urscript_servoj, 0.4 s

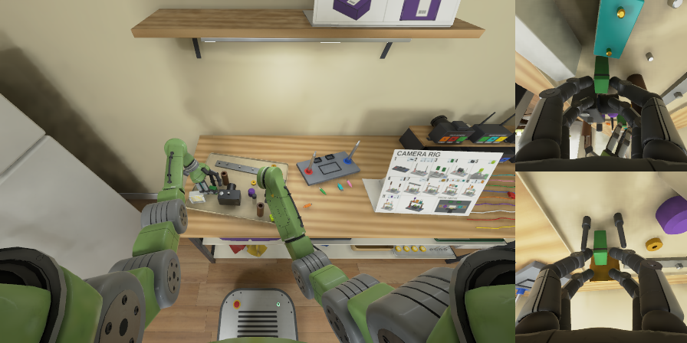R joints -22 9 11 88 131 100 94, 594 -74 902, 49 -13 -86, 26 97 0, 23, tips 18 -19 147, 18 20 147, -18 19 147, -18 -20 147. L joints 13 26 30 34 71 -129 -160, 576 205 896, -12 -45 -88, 96 -27 0, 23, tips 18 19 147, 18 -20 146, -18 -19 147, -18 19 147. Torso joints 785. Base. Head 0 52. Camera 109 1 1625, 61 0 -79, 0 -100 0
servoj([-0.3793, 0.1618, 0.1837, 1.5421, 2.2946, 1.7508, 1.6427]) # right
rq_move(209) # right
set_thumb([0.018, -0.019, 0.147]) # right
set_index([0.018, 0.020, 0.147]) # right
set_middle([-0.018, 0.019, 0.147]) # right
set_ring([-0.018, -0.020, 0.147]) # right
servoj([0.2262, 0.4504, 0.5304, 0.5890, 1.2448, -2.2466, -2.7859]) # left
rq_move(208) # left
set_thumb([0.018, 0.019, 0.147]) # left
set_index([0.018, -0.020, 0.146]) # left
set_middle([-0.018, -0.019, 0.147]) # left
set_ring([-0.018, 0.019, 0.147]) # left
set_torso([0.785])
set_base([0.000, 0.000, 0.0000])
set_head([0.0007, 0.9088])

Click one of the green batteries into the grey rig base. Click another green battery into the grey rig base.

servoj([-0.3809, 0.1619, 0.1827, 1.5413, 2.2947, 1.7493, 1.6452]) # right
rq_move(255) # right
set_thumb([0.018, 0.017, 0.127]) # right
set_index([0.018, -0.028, 0.116]) # right
set_middle([-0.018, -0.029, 0.116]) # right
set_ring([-0.018, 0.028, 0.116]) # right
servoj([0.2243, 0.4442, 0.5324, 0.5928, 1.2438, -2.2452, -2.7857]) # left
rq_move(255) # left
set_thumb([0.018, -0.015, 0.128]) # left
set_index([0.018, 0.025, 0.118]) # left
set_middle([-0.018, 0.025, 0.118]) # left
set_ring([-0.018, -0.026, 0.118]) # left
set_base([0.000, 0.000, 0.0002])
